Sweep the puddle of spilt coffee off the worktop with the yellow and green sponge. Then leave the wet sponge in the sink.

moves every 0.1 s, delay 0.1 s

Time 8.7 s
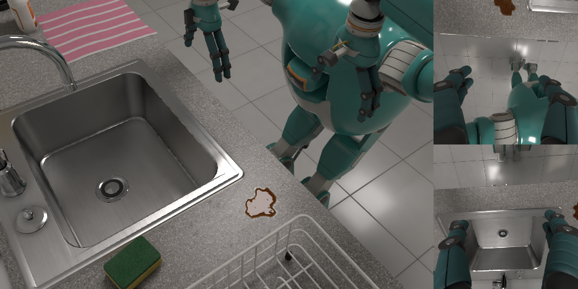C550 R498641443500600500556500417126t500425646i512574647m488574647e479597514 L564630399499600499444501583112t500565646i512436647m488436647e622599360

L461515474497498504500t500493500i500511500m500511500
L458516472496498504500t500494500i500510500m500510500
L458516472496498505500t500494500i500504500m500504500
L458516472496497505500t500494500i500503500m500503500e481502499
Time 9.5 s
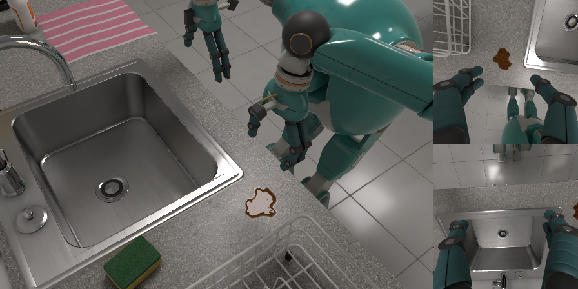C550 R498641443500600500556500417126t500425646i512574647m488574647e479597514 L528643376487598488438501579077t500549647i512456647m488456647e605603358

L458516472496498505500t500503499i500494500m500494500e476504502
L458516473496497505500
L458515473496497505500
L458516472496498505500
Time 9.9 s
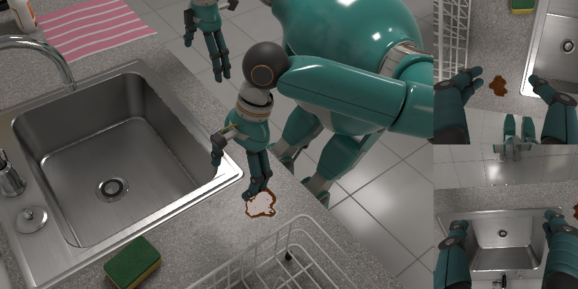C550 R498641443500600500556500417126t500425646i512574647m488574647e479598514 L509649364482597483435501576080t500549646i512452647m488452647e594605358

L458516472496498505500
L458516472496498505500
L458515472495498505500
L458515473495498505500e466510512
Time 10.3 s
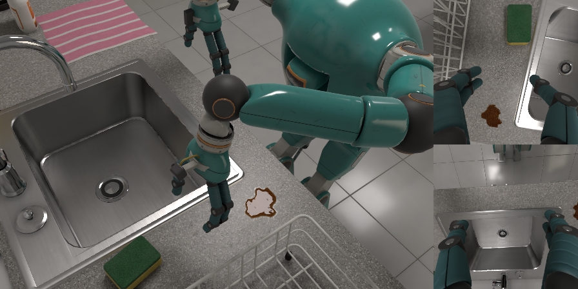C550 R498641443500600500556500417126t500425646i512574647m488574647e479598514 L491656352476594477433501574083t500550646i512451647m488451647e581611361

L458515473496497505500
L458514473496497505500
L464514476496498504500
L471510481497499504500
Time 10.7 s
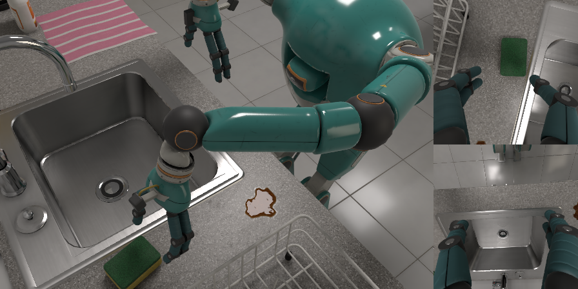C550 R498641443500600500556500417126t500425646i512574647m488574647e479597514 L473663341471591471430500571083t500550646i512451647m488451647e565617367

L482505489498499503500
L493501496
hold
hold
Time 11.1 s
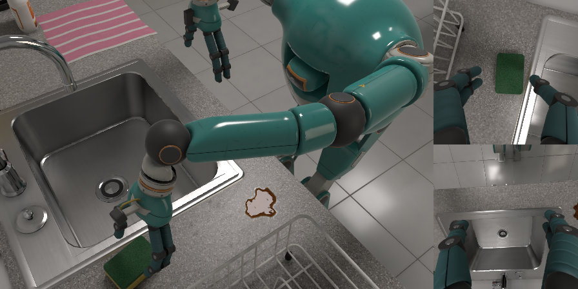C550 R498641443500600500556500417126t500425646i512574647m488574647e479597514 L466665337469590469429500571083t500550646i512451647m488451647e556622373

L499501500t500498500
L495507501t500496500i500501500m500501500
L491515501t500492500i500504500m500504500
L491524501t500499500i500500499m500500499
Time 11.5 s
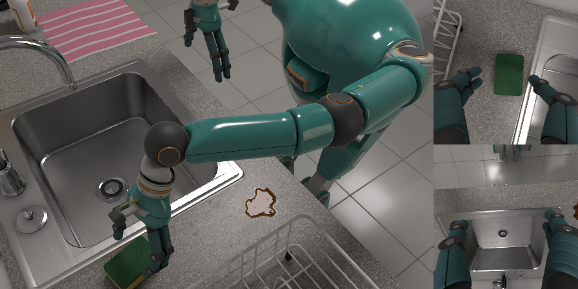C550 R498641443500600500556500417126t500425646i512574647m488574647e479597514 L465667337469590469429500571080t500548646i512451647m488451647e556622374

L495530500t500496500i500503500m500503500
L499523500t500503500i500499500m500499500
L500512500
L500503500i500499500m500499500
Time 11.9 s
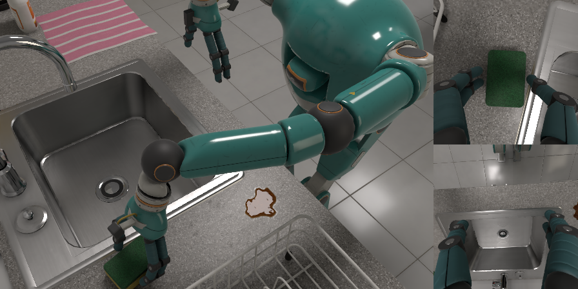C550 R498641443500600500556500417126t500425646i512574647m488574647e479597514 L463677337469590469429500571076t500546646i512453647m488453647e553628374

hold
L500501500
Lt500496500i500504500m500504500
Lt500488500i500512500m500512500
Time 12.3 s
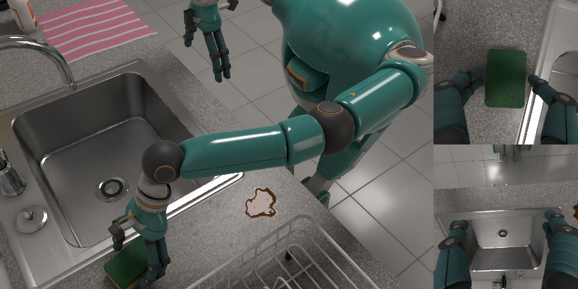C550 R498641443500600500556500417126t500425646i512574647m488574647e479597514 L463678337469590469429500571078t500548646i512452647m488452647e554628374

hold
Lt500495500i500506500m500506500
Lt500496499i500503499m500504499
Lt500491498i500507499m500507499
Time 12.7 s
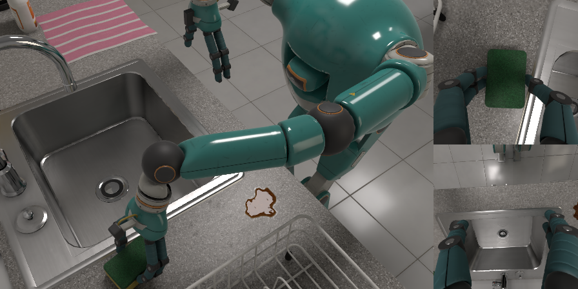C550 R498641443500600500556500417126t500425646i512574647m488574647e479597514 L463678337469590469429500571060t500539646i512462647m488461647e554628374

Lt500488498i500509499m500510499
Lt500488498i500509499m500510499
Lt500489498i500509499m500510499
Lt500492499
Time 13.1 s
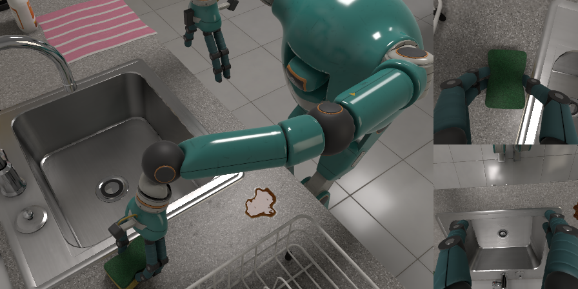C550 R498641443500600500556500417126t500425646i512574647m488574647e479597514 L463678337469590469429500571047t500532645i512468646m488467646e554628374

Lt500495500i500505500m500506500
L501499501500499500500t500497500i500503500m500504500
L507493504500495500500t500498500i500502500m500503500
L514487509499490500500
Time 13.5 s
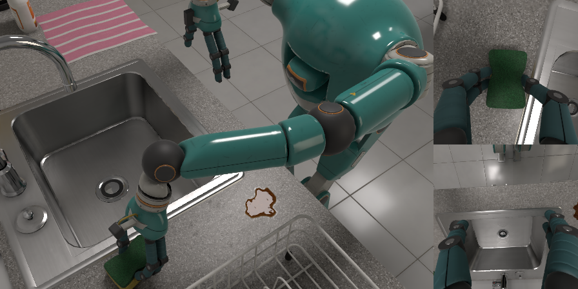C550 R498641443500600500556500417126t500425646i512574647m488574647e479597514 L463677337469590469428500569045t500531645i512469646m488469647e554628374

L523488514500485500500t500498500i500502500m500502500
L530493518500482500500i500501500
L535498519500481500500t500498500
L536500521500481500500
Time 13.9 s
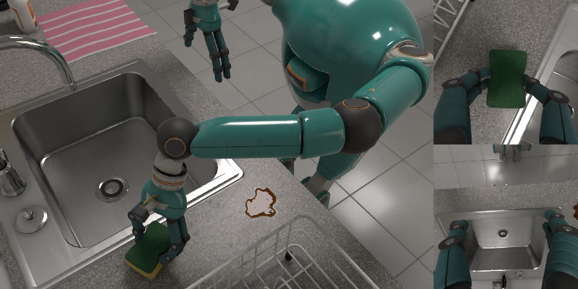C550 R498641443500600500556500417126t500425646i512574647m488574647e479597514 L475673343477589462414500551048t500533646i512469647m488468647e562621368

L537500522501481500500e519483493
L537499522501481500500
L537500522501480499500m500502499
L536501522501481499500
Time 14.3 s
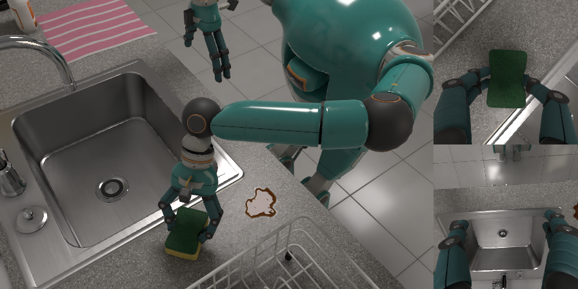C550 R498641443500600500556500417126t500425646i512574647m488574647e479597514 L491673352489590457403500525049t500534646i512468647m488468647e571614364

L536500522500481499500
L537501522500481499500
L535507521501483500500
L532512518501486500500
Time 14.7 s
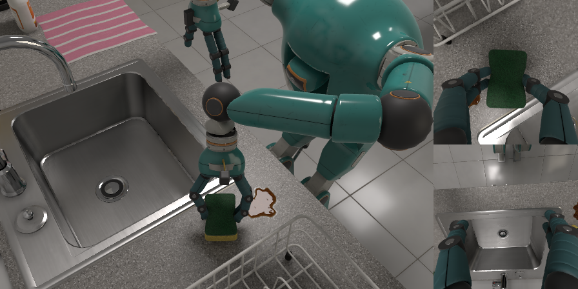C550 R498641443500600500556500417126t500425646i512574647m488574647e479597514 L508674361501589455400500497049t500534646i512468647m488467647e576611363

L522513512501491499500e505499498
L510510506
L502505503
hold
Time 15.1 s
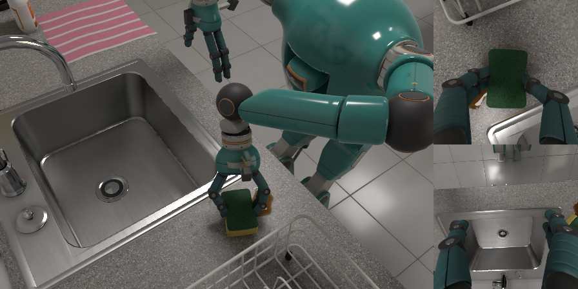C550 R498641443500600500556500417126t500425646i512574647m488574647e479597514 L516679365506590456401500487049t500534646i512468647m488467647e580610361

L500501500
hold
R500500501 L502501501
R502500509 L510501505
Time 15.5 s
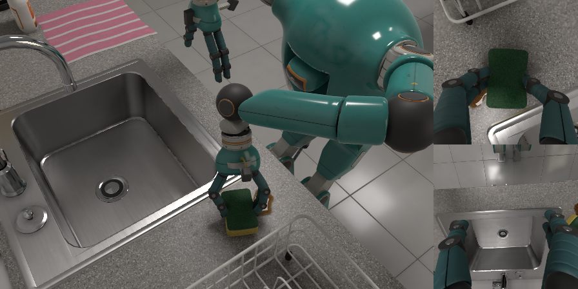C550 R498641443500600500556500417126t500425646i512574647m488574647e479597514 L516679366507590457401501487050t500534646i512468647m488467647e580611361

R504500518 L520501510
R505499524 L527500515
R505499525 L531500517
R504500522 L532501517500500500500
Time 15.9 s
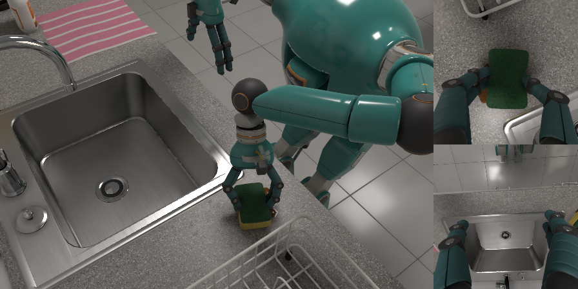C550 R499641451500600500556500417126t500425646i512574647m488574647e478597520 L525679370506590457401500487050t500534646i512468647m488467647e584610359

R503500517 L532501516
R501500509 L528500514e516494498
L523500512
R500500500 L513501507
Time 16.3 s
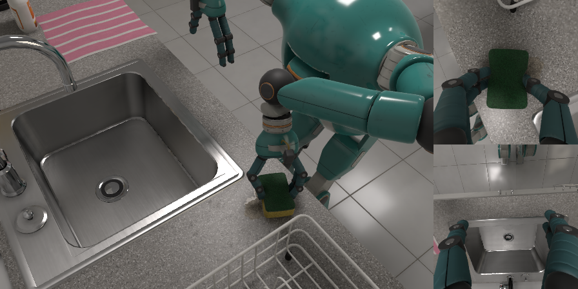C550 R500641457500600500556500417126t500425646i512574647m488574647e478598526 L538679377506590456401500487050t500534646i512468647m488467646e592608358

hold
hold
hold
L496489501
